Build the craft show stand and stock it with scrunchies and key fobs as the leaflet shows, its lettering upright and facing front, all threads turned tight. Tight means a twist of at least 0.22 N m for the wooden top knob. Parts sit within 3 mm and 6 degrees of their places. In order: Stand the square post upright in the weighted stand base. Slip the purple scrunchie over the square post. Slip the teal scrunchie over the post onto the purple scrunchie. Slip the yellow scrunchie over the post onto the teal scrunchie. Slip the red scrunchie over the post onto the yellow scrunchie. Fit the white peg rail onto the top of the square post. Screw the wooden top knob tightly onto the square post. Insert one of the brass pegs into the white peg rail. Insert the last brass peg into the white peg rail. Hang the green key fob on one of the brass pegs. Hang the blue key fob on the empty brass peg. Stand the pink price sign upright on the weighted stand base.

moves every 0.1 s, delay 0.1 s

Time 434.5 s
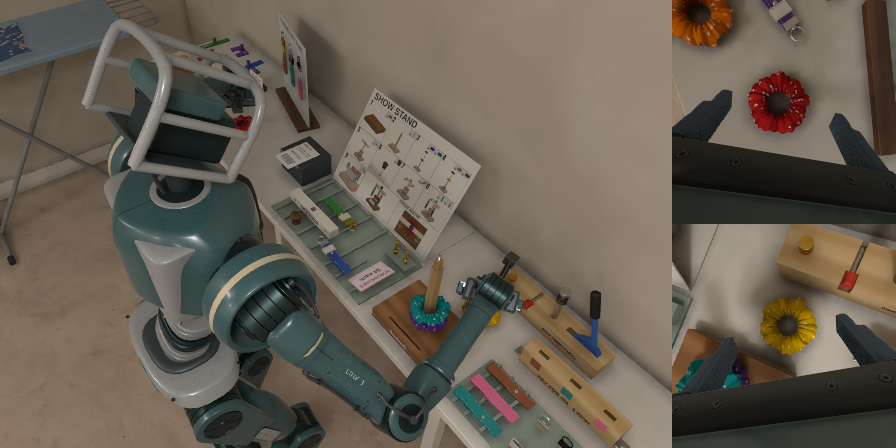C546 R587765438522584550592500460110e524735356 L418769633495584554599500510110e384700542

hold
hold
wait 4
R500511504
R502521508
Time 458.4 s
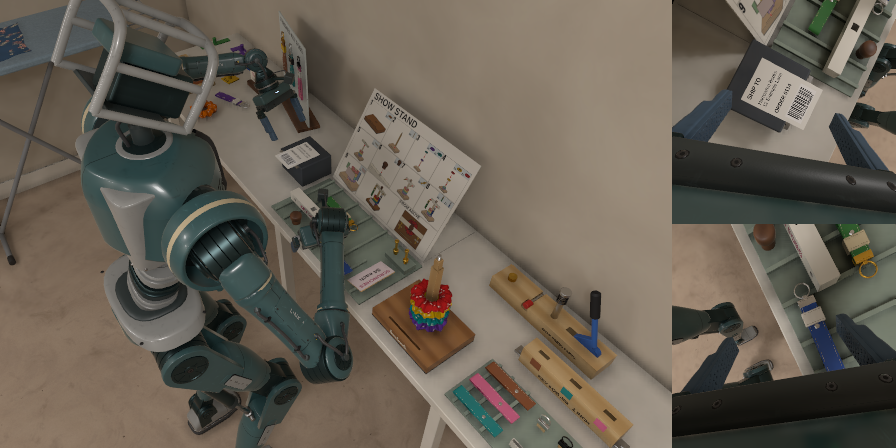C546 R486768484482587547593500536110e493743387 L463750581539586468437500423110e371700574

R500499527501492503460
R501499540501489503460
R502499547500488502460
R503499550498489499460
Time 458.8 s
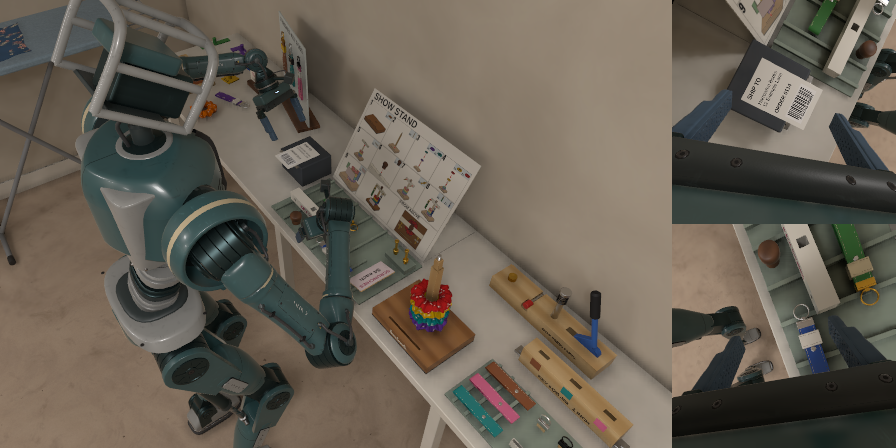C546 R487768497473585545588503547085e497743404 L463750581539586468437500423110e371700574

R503500548497491496463
R503500537498495495500e500492543
R503500525498498495500
R501500513
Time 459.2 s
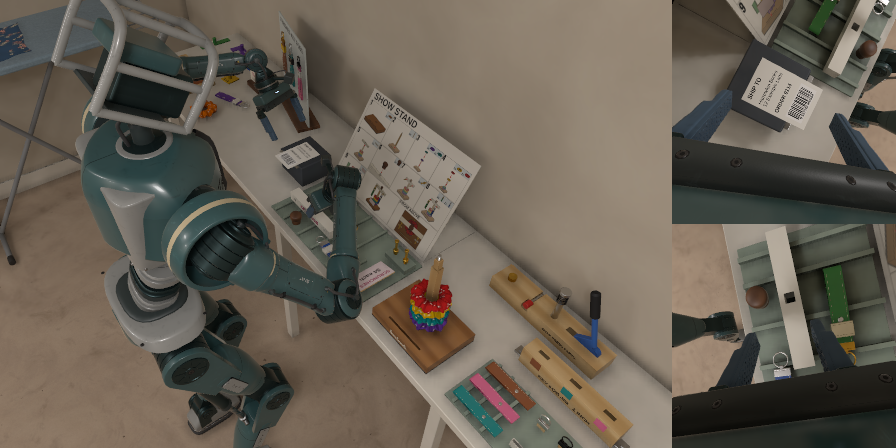C546 R489768516473588538582501557049e498739424 L463750581539586468437500423110e371700574

R501500505
hold
hold
hold
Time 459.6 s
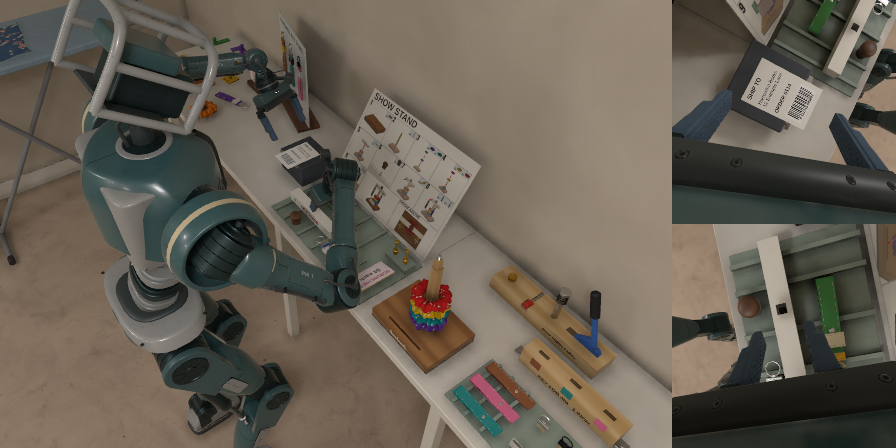C546 R489768518474589537582500557043e498739425 L463750581539586468437500423110e371700574

hold
R500500499
hold
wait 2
R498512502
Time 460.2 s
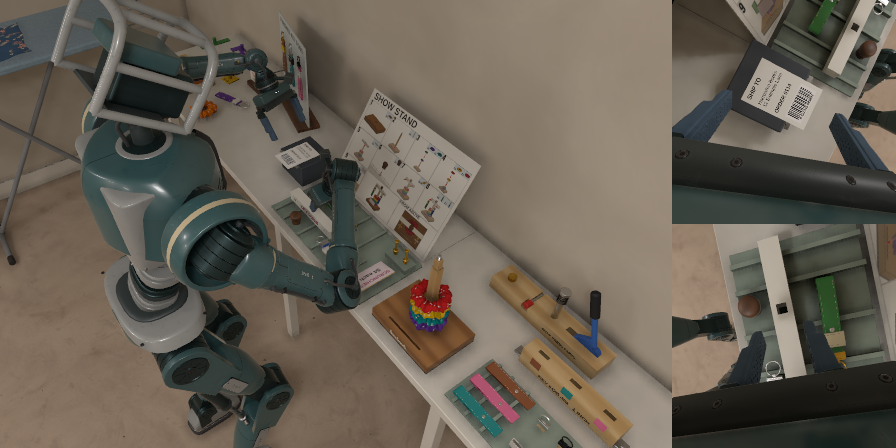C546 R489768518474589537582500557043e498739425 L463750581539586468437500423110e371700574

R495523505
R494526506500499500500
R495524507
R496522506
